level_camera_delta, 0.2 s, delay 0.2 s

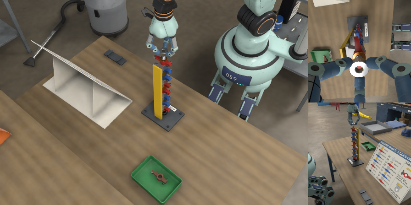R 17 776 806, 0 100 0, 97 0 26, 26, tips 0 -22 146, 18 10 146, -18 10 146. Base. Camera 1171, -2 80 60, 100 2 0

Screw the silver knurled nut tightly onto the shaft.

R499510500500500500486t500510496i487493494m513492494 B500500500
